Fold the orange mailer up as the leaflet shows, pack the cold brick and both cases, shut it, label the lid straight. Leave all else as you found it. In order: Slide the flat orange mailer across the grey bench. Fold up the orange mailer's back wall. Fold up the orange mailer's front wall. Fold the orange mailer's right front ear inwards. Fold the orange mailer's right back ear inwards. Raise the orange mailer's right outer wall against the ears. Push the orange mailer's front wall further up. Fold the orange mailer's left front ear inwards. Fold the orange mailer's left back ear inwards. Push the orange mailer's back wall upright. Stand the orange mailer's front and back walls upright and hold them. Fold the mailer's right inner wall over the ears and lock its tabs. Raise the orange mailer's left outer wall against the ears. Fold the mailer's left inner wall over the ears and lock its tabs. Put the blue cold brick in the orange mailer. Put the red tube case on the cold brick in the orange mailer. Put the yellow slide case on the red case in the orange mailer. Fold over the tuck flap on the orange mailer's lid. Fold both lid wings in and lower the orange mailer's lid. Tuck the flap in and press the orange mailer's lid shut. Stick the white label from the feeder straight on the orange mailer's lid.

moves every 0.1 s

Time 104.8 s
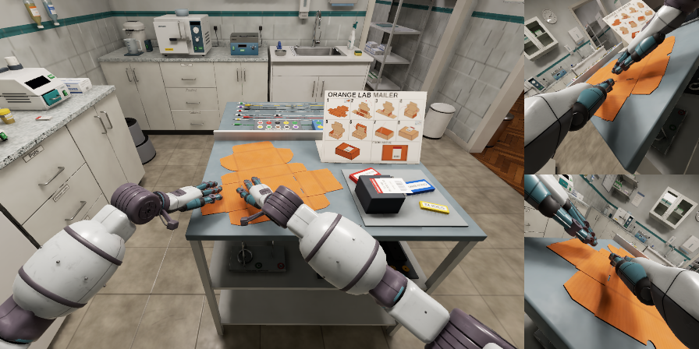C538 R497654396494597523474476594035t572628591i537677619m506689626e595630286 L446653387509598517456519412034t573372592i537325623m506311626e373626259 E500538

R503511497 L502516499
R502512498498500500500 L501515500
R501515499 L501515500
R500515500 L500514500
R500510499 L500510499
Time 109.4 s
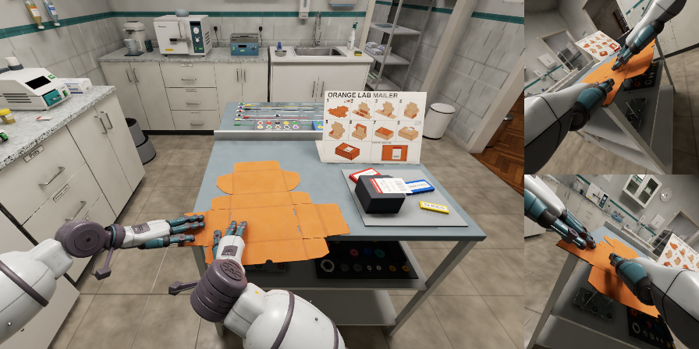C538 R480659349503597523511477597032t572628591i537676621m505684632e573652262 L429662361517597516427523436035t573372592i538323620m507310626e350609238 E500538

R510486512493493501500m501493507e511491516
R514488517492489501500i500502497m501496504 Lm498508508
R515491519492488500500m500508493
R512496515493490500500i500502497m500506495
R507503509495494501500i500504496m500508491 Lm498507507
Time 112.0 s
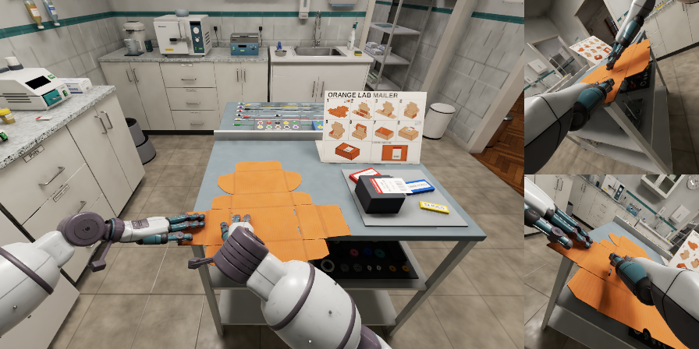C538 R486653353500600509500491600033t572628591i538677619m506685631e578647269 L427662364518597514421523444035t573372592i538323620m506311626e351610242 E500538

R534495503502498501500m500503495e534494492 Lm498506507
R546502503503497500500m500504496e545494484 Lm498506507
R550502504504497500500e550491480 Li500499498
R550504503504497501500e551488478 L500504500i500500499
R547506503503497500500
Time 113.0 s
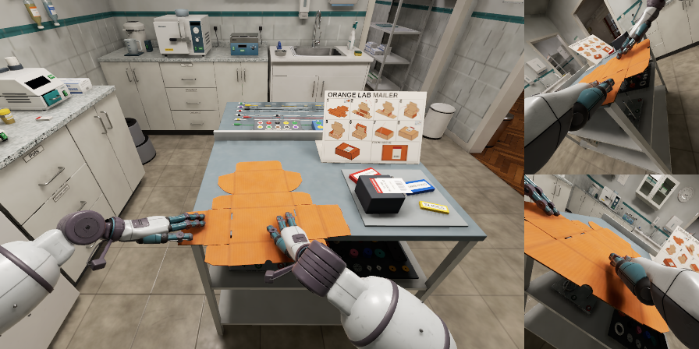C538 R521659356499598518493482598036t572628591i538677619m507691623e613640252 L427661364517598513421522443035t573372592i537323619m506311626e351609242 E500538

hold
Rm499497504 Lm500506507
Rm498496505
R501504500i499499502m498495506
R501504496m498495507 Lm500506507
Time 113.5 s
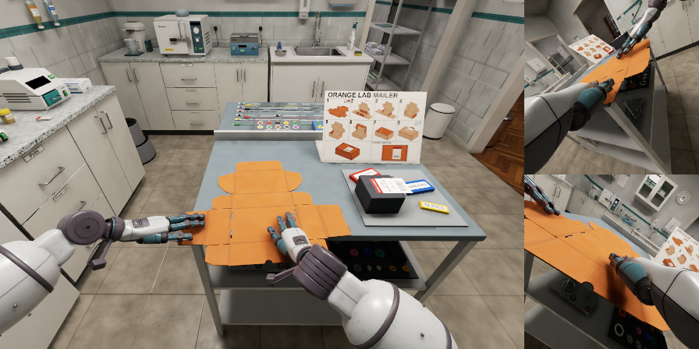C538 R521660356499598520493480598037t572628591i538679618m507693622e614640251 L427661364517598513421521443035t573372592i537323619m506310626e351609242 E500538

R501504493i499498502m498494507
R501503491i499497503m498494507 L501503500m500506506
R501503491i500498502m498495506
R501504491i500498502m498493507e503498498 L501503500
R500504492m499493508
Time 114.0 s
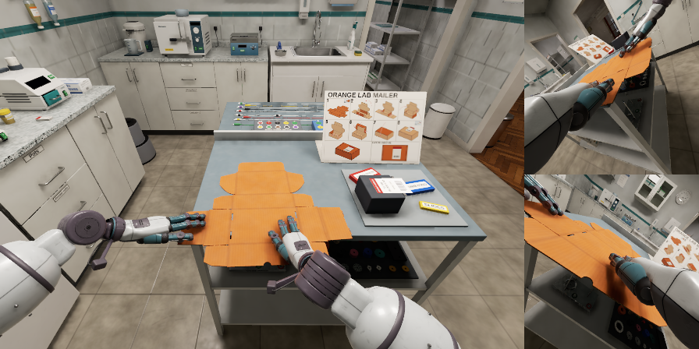C538 R522660352499598520493480598036t572628591i537678619m505692623e615640248 L428662364517598513421521443035t573372592i537323619m506310626e351609242 E500538

R500504493m499492509
R500504494m500492509
Rm500491510 Lm501506507
Rm500491510
Rm501490510
Rm501490511
R499503499 L501503500
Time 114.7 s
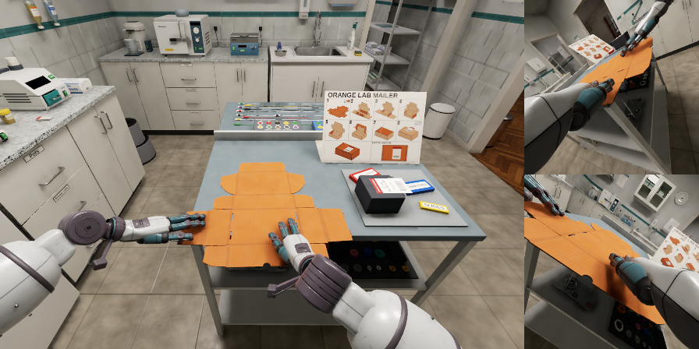C538 R522660350499598520493480598035t572628591i538677620m506691624e616640247 L427662364517598513421521443035t573372592i537323619m506310626e351609242 E500538

R497495499m501490511
R492487500 Lm500507507
R478487503498501500500i500501500
R463492506i500501499m501495504e465512523
R452497507500501500500m500505494e455514524
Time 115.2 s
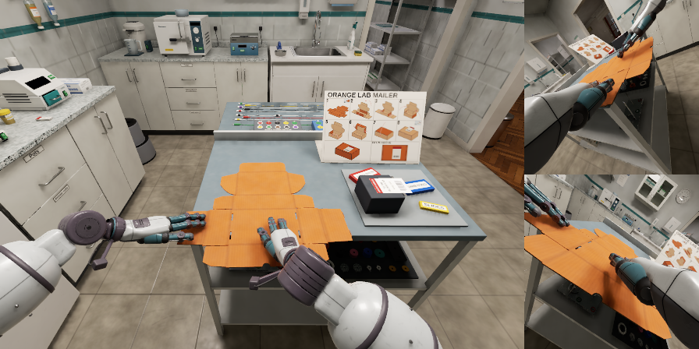C538 R511655351499598519494481598030t572628591i537676621m506680635e607643253 L428661364517598513421522443035t573372592i537323619m506311626e351609242 E500538

R448498508501502500500i500502497m500509491e451514523
R447501508501502500500i500503496e449513520 Lm500506506
R450501507501501500500e453510518
R462505505501501500500m500501499e465507511
R476510504e479505503 Lm500506507
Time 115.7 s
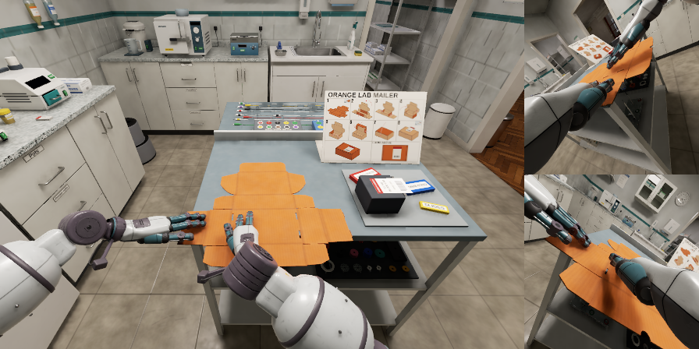C538 R487657354500598520497480598034t572628591i537675622m506690626e584648263 L428662364517598513421521443035t573372592i537323619m506311625e351609242 E500538

R488514502e491503497
R496515500e499502495
R499511500
Ri501502497
R500504500499500500500
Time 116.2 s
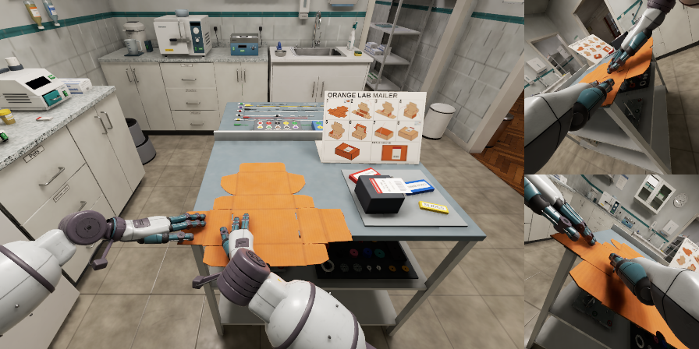C538 R485661355499598522498478598035t572628591i537676621m506691624e581650262 L428662364517598513421521443035t573372592i537323619m506311626e351609242 E500538

Ri501502497m500498502 Lm501506506
R501504501499500500500 L499501500
R501509503504500500500m500497503 L498491501497500501500
R501514504508500500500i502502496 L498479502494499500500m501505506
R501517504511500500500i501502496m500497503 L499469503486496495500m500504505
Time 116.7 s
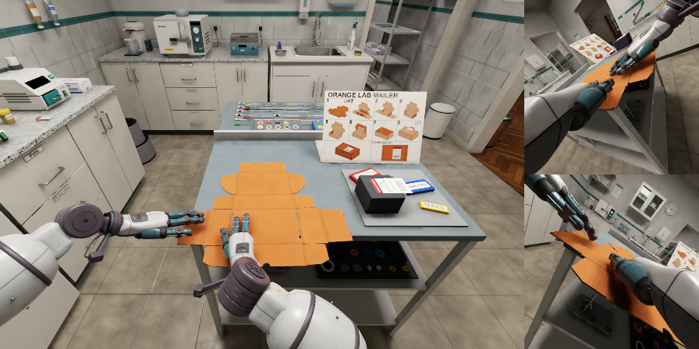C538 R485663357499595532498468595035t572628591i538677621m506690625e583651258 L427656364518598508422519441032t573372592i537323619m507316631e350608244 E500538

R500517505511500500500i501502495m500497503 L502464504476493489500m500496496
R500515505509500500500i501502495m500497504 L505463505468490484500m499495494
R500512504506499500500i501503493 L506463505463488481500
R501508501i500500499 L505465505460487480500
R501505500500500500500t499500501i500499503 L505466507460488480500m500499499
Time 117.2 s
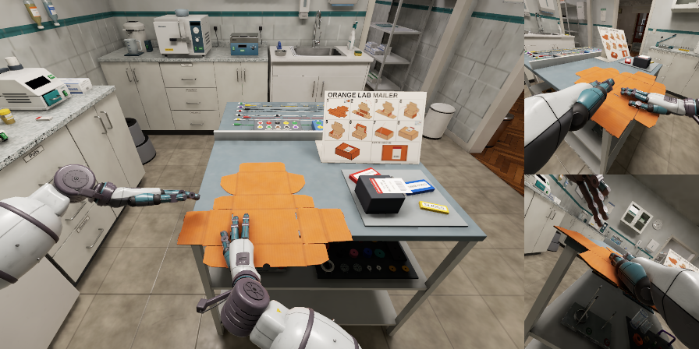C538 R485668359499589545498455589036t572628591i538679615m506690625e585652253 L431635364551576459439497421035t573372592i537323619m506311626e354606258 E500538

Rt499500501i499499503e502499502 L503470514460488481500
Ri499498504m501496504 L502474520459489482500
Rt500500501 L500477527458490484500
Rm501496505 L499479532458491485500e523497538
L498481533459491485500
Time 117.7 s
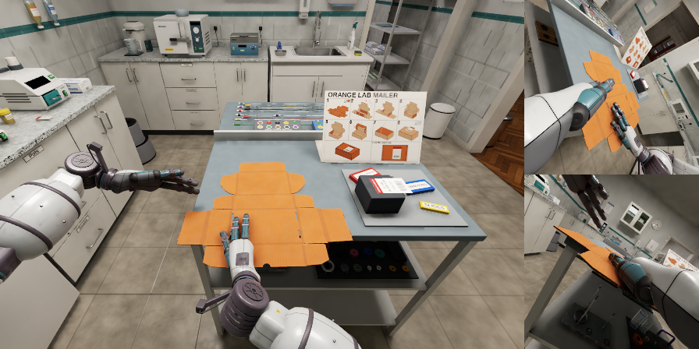C538 R485667359499589545498455589036t573628591i538678618m506690625e585652253 L432619376576512437447455428035t573372592i537323619m506310626e365606276 E500538

Rt501499501 L498483533459491486500
Rt501499501 L499486533458491487500
Rt500499501i500498502 L499491535458491488500
R501506501500500500500m501497503 L499498537457492489500
R501507502502500500500t499500501 L498501539457493490500e521496523
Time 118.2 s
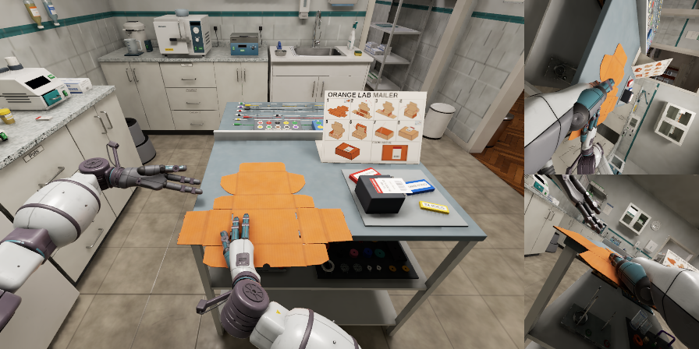C538 R485667359498588547498453588035t572628591i538677619m507690626e586652253 L432611395581453465442425468035t573372592i537323619m506310626e378606290 E500538

R501508504506500500500m501497503 L499505540457493491500e520494521
R501510506510500500500 L499506537461493493500
R501511508512500499500t500499501m500497503 L501508524473496495500
R501511508512500499500 L502510512487498498500
R500510508512500500500t499500502 L504512505496499499500
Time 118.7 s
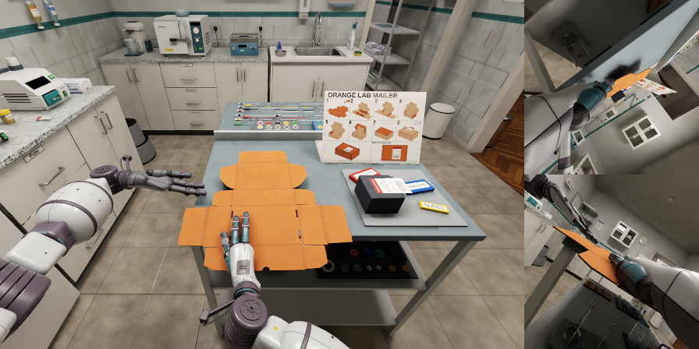C538 R485669363498577564499436577035t573628591i538677620m507689626e586653249 L432614410577436499436423501035t573372592i537323619m506310626e386604299 E500538

R500510508512500500500e501501497 L504513502
R500510508511500499500 L506514501
R501510508510500499500 L509511501
R501509506506500499500t500499501 L519507501
L527505501
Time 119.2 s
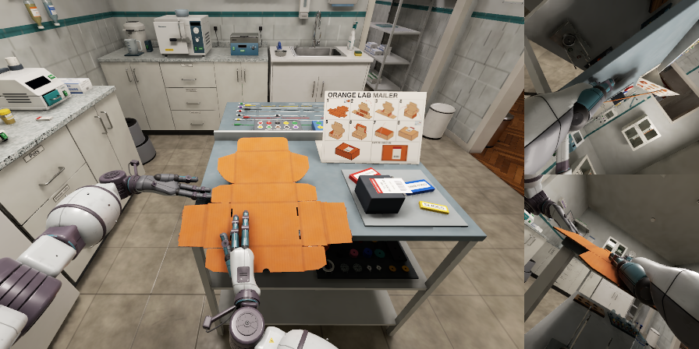C538 R485670367498564577499423564035t572628591i537677619m506690625e586653248 L438619410576435499435424500035t573372592i537323619m506310626e389607299 E500538

R501507502499500499500t499499501m501497504 L535503502
L539502502
R501506501498500499500t499500502 L542501502e506508497
R501505500495500498500 L540501502
R502502497489500498500 L532502503499501500500
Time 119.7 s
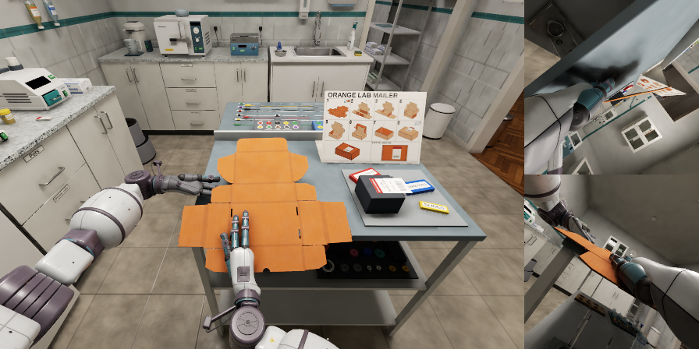C538 R484670366497566575499425566035t572629592i537677619m506690625e586653248 L459620411576435498435424500035t573372592i537323619m506310626e394612298 E500538

R502499493482500498500t501499501 L523502504499503500500
R502497491479500498500e500497508 L513501506500504500500
R502496491478500499500e499496513 L505501507500505500500
R501495491478500499500t500499501e496496515 L502500507500507500500
R500494492478500499500m500496504e493496517 L501500506500507500500
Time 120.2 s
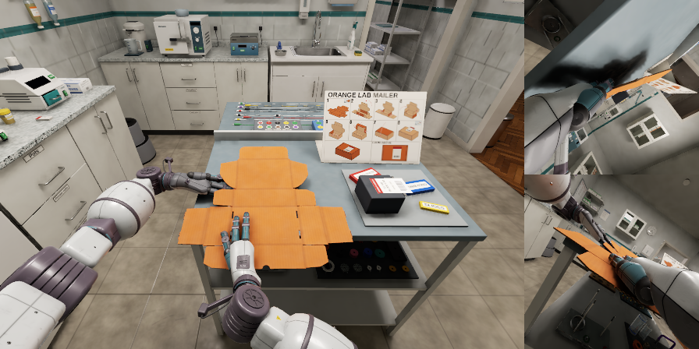C538 R485667360498587549498451587037t572627593i538678618m506691624e586652251 L463620413576435492436424507035t572371591i537323619m506310625e403608306 E500538

R501494493478500499500t500501500e491496519 L502497506501506499500
R501495492477500499500i500498504e489496520 L502497503501506499500t501501501
R501496492477500499500t500501499m501493509 L502494500m500502502
R500498493478499498500i499495506m500492509 L501491498500503500500m499503504
R500502495483499499500i499494508m501491511 L500490494m498504505
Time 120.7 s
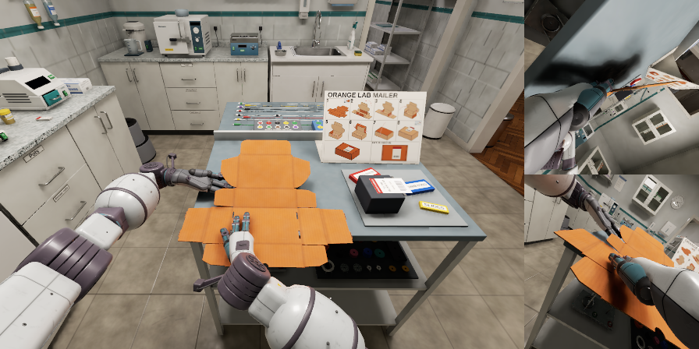C538 R485662355499597522498478597040t573628592i537681615m505695618e581651259 L464618413575435487436424511037t573372592i537323619m509306620e409603312 E500538

R500506497i500493508m501490512 L501488491m497504506
Rt501500500i501493509m502486516 L501489488m496506507
Ri501491510m502485517 L502489487499500500500m496507509
Rt499500500i501490510m502487514 L503490486499499501500m495509511
Rt498501500i501492508m502487514 L503491484499499501500
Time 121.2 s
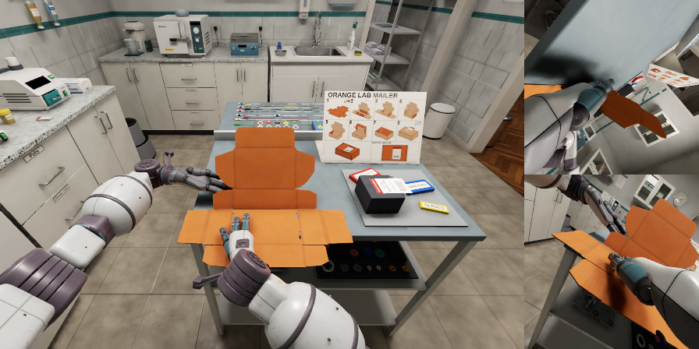C538 R485661355498598522498478598036t573628592i537677619m506692622e580651260 L465614407577438486438422509037t573372592i537323619m508307622e398608304 E500538

Ri501495504m502487514 L503493483498499501500m495509510
Ri501496504m502487514 L504495482498498502500m494508509
Rt501500500 L504497482498497503500m493508509e475507477
Rm501486515 L504499482498497503500e476504478
Rt498500500i500494506m501485516 L504501483498498503500m493505505e479504481
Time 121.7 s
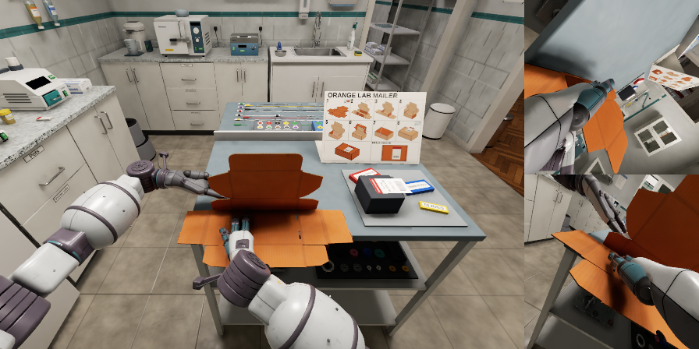C538 R485662355499598522498478598037t574627592i538677619m506692623e580651260 L467611398581443489443418504033t573372592i537323619m508315631e386611293 E500538

Rm501484517 L504503485497498504500m493505504e483504483
Ri500494507 L504505487497498504500m493504503e486503485
Ri500495506m501483517 L503504489498499503500m493501500e489501488
L502508491m494498498e493502492
Rm501483517 L501507494498500501500m495496496
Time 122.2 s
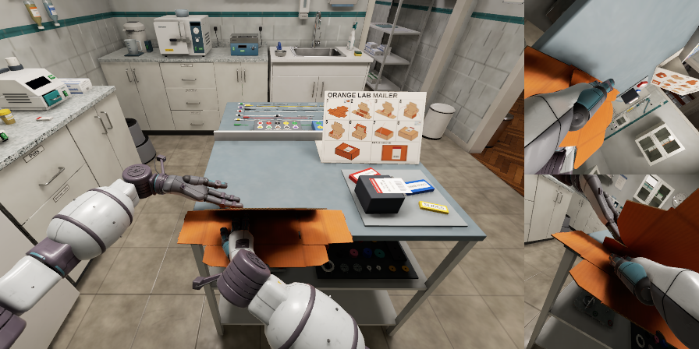C538 R485661355499597522498478597036t572628592i538677620m506691624e580651260 L468613393584447493447415503031t573372592i537323619m505319634e379613286 E500538

L500506497m496494495
Rm501482517 Lm496494494
Ri500496505 Lm496494493
Rm501482518 Lm496493492
Rm501481518 Lm496492491
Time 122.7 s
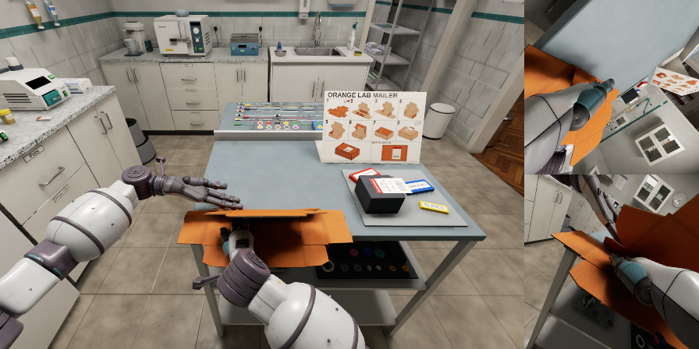C538 R485661355499597522498478597036t572628592i538677620m506691624e580651260 L468613392584447493447415502032t573372592i537323619m505318634e378613285 E500538

Ri500496504 Lm496491490
Ri500497504 Lm496490489
Rm502481518 Lm497490488
R501512499490500499500i500497503 Lm497489487
Ri499493507m502480519 Lm497489486
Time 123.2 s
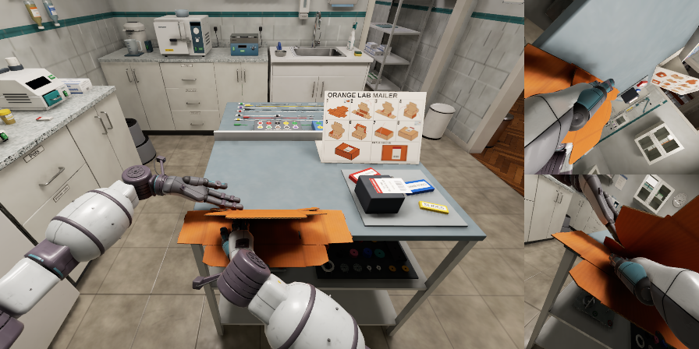C538 R485661355499598522498478597035t572628592i538676621m506690625e580651260 L468612392584446493446416503033t573372592i537323619m506316631e379613285 E500538

Ri499492507 L498505510498503499500m497488485
Ri500498501 L496504521498505496500m497487484
Ri500499499 L495503528498505495500
L493502529498505496500m498492489
Ri500498500 L491504527499503496500
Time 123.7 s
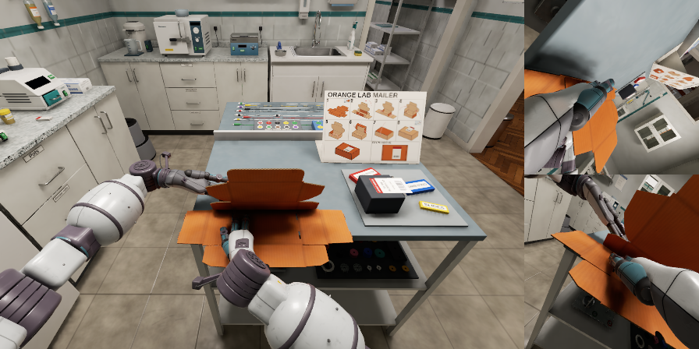C538 R485661355499597522498478597035t572628592i538676620m507690625e580651260 L466612403579440488440420509039t573372592i537323619m504302615e389611296 E500538

Ri500498501 L489508526499501496500m500496494
Ri500499500 L484512523499499497500m501502504
Ri500500499 L479511521499497499500m502508511
Ri500501499m501480519 L472508515500495500500
Ri500502498 L465502508500494502500m502506508
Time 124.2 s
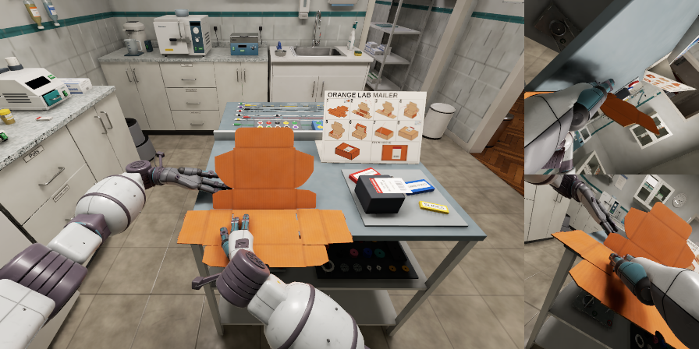C538 R485661355500597522498478597035t572628592i538676619m507691625e580651260 L456616412577437491437422507037t573372592i537323619m505307622e399606306 E500538

Ri500500502m501479519 L456497502500492503500m501503504e468496483
Ri500500502 L451493497500490504500e458497474
L453493490503491504500e459500470
Rm501478520 L460493483508494504500e464501470
R501511501 L477495470518500504500e470506470
